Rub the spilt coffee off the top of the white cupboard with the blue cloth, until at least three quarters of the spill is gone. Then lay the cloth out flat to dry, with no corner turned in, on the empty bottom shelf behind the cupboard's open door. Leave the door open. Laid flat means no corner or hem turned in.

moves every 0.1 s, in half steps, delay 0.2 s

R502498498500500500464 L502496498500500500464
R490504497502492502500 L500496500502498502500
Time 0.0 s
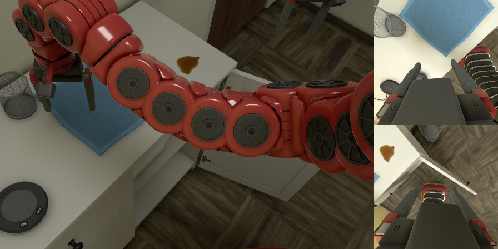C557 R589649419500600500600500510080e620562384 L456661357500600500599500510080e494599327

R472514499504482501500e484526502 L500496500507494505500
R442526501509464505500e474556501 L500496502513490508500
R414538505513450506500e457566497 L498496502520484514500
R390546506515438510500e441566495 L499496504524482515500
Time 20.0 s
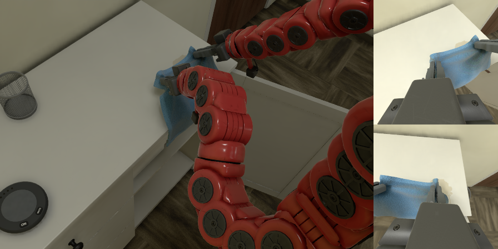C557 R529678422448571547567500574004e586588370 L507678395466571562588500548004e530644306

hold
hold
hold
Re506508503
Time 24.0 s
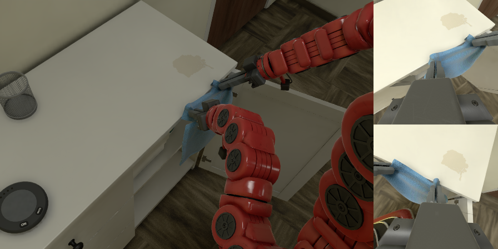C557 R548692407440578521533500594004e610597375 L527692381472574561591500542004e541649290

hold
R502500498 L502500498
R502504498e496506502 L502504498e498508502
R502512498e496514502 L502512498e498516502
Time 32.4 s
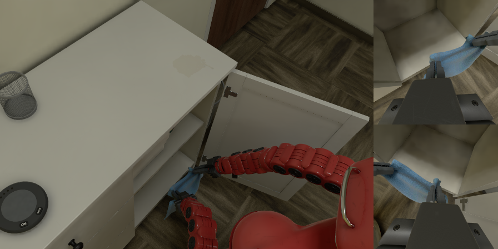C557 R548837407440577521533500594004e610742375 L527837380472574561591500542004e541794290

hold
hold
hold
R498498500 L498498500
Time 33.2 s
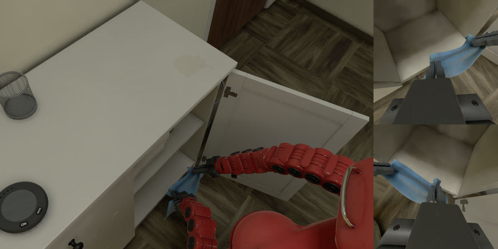C557 R546837408440577522534500594004e609743376 L525837382472574561591500542004e540794291

R407508550508524515500 L405512544509496505500
R406512556508528515500 L403510550513496506500
R408512556510528513500 L404512552515496508500
R414512557510530513500 L408510552515496510500
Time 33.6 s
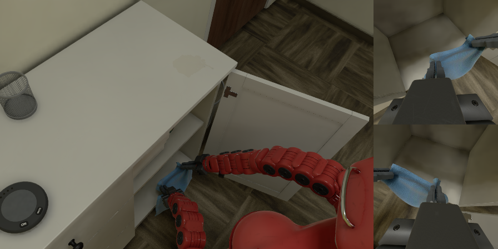C557 R529839416437571532546501589004e602753376 L509840390469570564590500544004e534795296

R428512549509526511500 L421506546515498508500
R443510541509522509500 L438506536511498507500
R463504527507516505500 L463502523
L481498512
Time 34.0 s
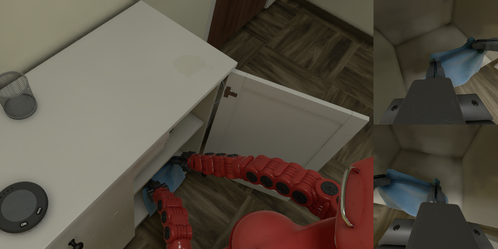C557 R518842423438566542556501583004e590762372 L497842397466564568589500545004e528796301

L494496503502500502500
hold
R500494500 L500498500
L500498500
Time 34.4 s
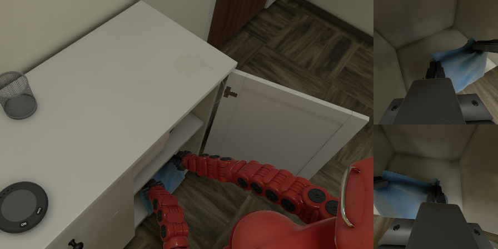C557 R516842425439565545560500580004e586764370 L494842398465563569589500545004e528797302

hold
R500496500
hold
hold
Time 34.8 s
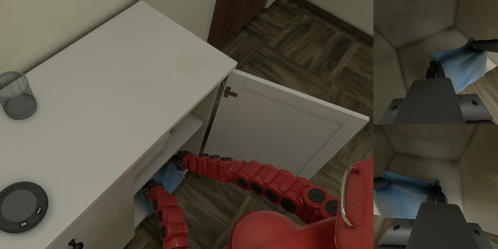C557 R516842425439565545559500580004e586764370 L494842398465563569589500545004e528797302

hold
hold
hold
hold
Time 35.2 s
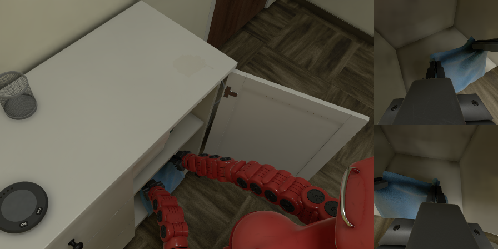C557 R516842425439565545559500580004e586764370 L494842398465563569589500545004e528797302

R502496500 L500498500
hold
hold
hold
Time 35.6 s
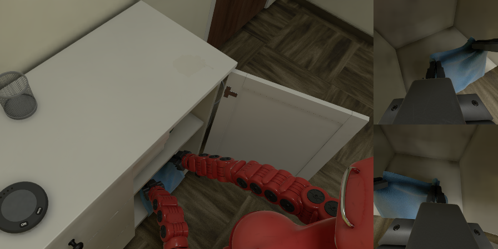C557 R516842425439565545559500580004e586764370 L494842398465563569589500545004e528797302

L500498500
R502504500e504512500 L500504500e496506502
R502518500e504526500 L500518500e496520502
R502538500e498542498 L502538500e498538502
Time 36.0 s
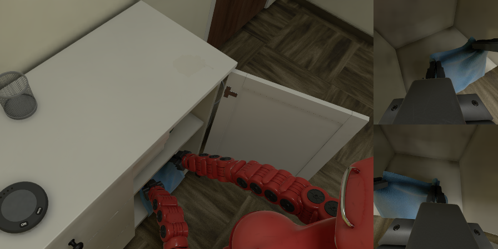C557 R516842425439565545560500580004e586764370 L494842398465563569589500545004e528797302

R500554498e487556492 L502556500e500552502
R500560498e486562488 L500562500e502558502
R500556500e491560491 L500556500e500556502
R502554502e497560494 L500552500e500556502
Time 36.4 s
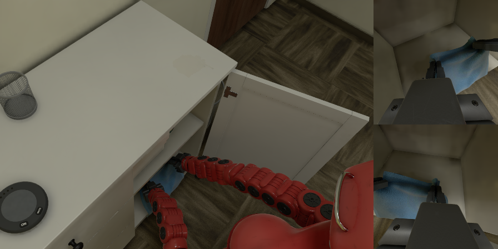C557 R516850425439565545559500581004e585772369 L494851398465563569589500545004e528804302

R500550500e500556500 L502548500e500554502
R500552498e500556498 L500550500e500554502
R502546500e507550505 L500544500e498552500
R502534498e513540510 L500532500e496542500
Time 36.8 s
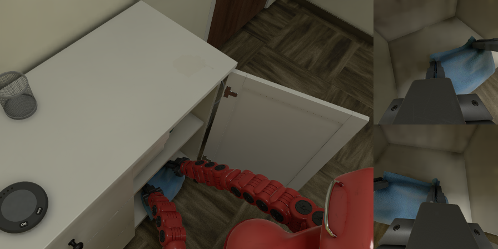C557 R516860425439565545560500580004e585782368 L494860398465563569589500545004e528814302

Re511522511 Le494526501
hold
R500496498500500502500
hold
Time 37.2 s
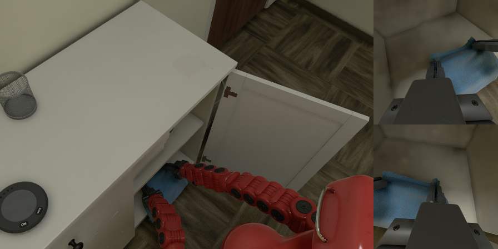C557 R516864425439565545560500580004e586787370 L494864398465563569589500545004e527819302

hold
R500496498
R502498498 L502500500
R507510495500502500500 L505512495498498500500
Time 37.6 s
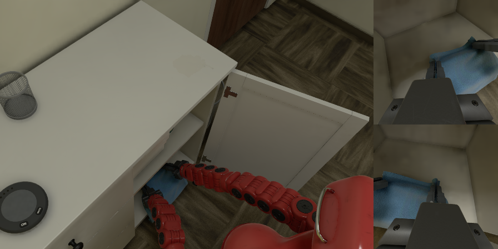C557 R516864425439564546560500580004e587787370 L494864398465563569589500545004e527819302

R513526490500506500500 L513528488496498499500
R518540486500510500500 L518542484494496497500
R522546483502510500500 L520546483494498497500
R521542487502510500500 L518542486494496497500
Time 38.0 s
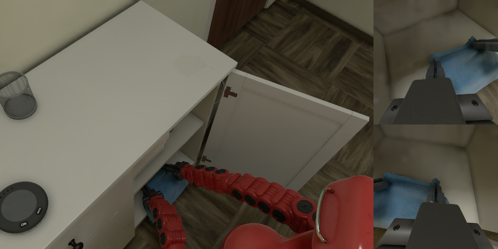C557 R517868424440565547561500579004e588791368 L496868397464564568589500546004e530821302

R515534490502508502500 L515534490496496497500e512512502
R509522491 L509520493e506506501
Le500502502
R500498500500502500500
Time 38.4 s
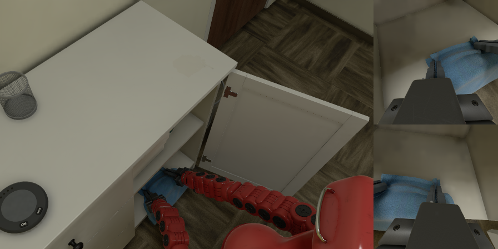C557 R520875422442564550565500576004e590799363 L499875395464567565587500548004e532823302

hold
R500498498
hold
hold
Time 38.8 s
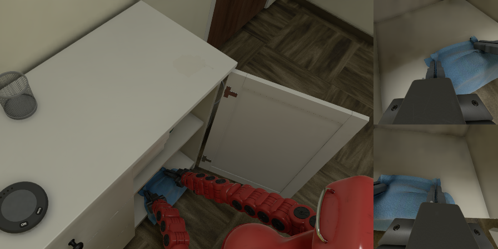C557 R520875422442564550565500576004e589799363 L499875395464567565587500549004e532823302

hold
R502498500500500500540 L502498500500500500540
R502498500500500500540 L502498500500500500540
R500498498500500500540 L500498500500500500540
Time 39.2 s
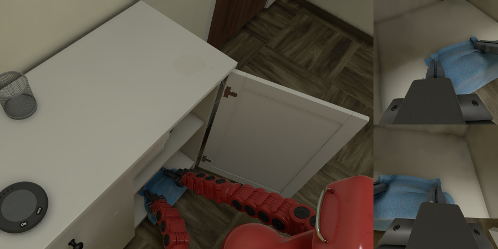C557 R520875422442564550565500576004e589799363 L499875395464567565587500549004e532824302

R500496498500500500539 L500498500500500500537
hold
hold
hold
